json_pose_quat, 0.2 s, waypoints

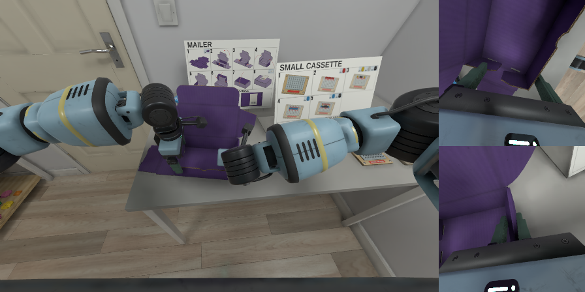R 540 -60 41, 69 -7 -72, -10 -100 0, 20. L 519 127 67, 14 0 -99, -99 -4 -14, 100. Base. Camera 216 0 450, 67 0 -74, 0 -100 0
{"right": {"position": [0.540, -0.060, 0.041], "rotation": [0.020, 0.927, -0.045, 0.373], "gripper": 0.020}, "left": {"position": [0.519, 0.127, 0.067], "rotation": [0.048, -0.721, 0.690, -0.050], "gripper": 0.100}, "base": [0.000, 0.000, 0.000]}

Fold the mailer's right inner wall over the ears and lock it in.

{"right": {"position": [0.539, -0.061, 0.037], "rotation": [0.021, 0.929, -0.044, 0.367], "gripper": 0.019}, "left": {"position": [0.519, 0.127, 0.066], "rotation": [0.046, -0.720, 0.691, -0.048]}}
